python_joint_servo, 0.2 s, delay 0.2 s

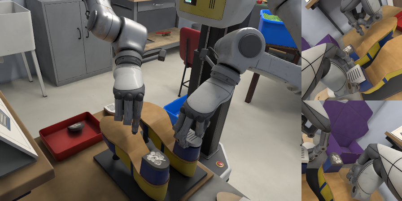R joints 82 12 -79 60 -121 30 -148, 686 249 996, 19 22 -96, 64 71 29, 0, tips 22 48 87, 19 52 135, 7 47 80, -11 43 71. L joints 16 51 -21 125 31 -81 44, 581 341 975, 1 -1 -100, -100 1 -1, 38, tips 14 -25 134, 26 -79 135, 6 -78 135, -11 -47 60. Torso joints 805. Base. Camera 964 565 1345, -61 -58 -54, -71 70 5
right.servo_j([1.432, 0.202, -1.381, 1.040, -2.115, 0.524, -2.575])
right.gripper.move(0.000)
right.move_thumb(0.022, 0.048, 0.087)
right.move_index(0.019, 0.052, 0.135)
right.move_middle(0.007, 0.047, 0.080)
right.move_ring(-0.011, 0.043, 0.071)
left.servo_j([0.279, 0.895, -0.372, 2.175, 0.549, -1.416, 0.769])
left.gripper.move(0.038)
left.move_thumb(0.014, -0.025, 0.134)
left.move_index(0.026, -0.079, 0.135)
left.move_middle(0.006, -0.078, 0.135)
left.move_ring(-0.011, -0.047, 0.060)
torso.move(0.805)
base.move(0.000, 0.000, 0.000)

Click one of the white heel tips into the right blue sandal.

right.servo_j([1.433, 0.199, -1.382, 1.033, -2.107, 0.523, -2.583])
left.servo_j([0.270, 0.889, -0.379, 2.160, 0.540, -1.401, 0.763])
left.gripper.move(0.023)
left.move_thumb(0.020, -0.074, 0.110)
left.move_index(0.022, -0.051, 0.126)
left.move_middle(0.005, -0.053, 0.125)
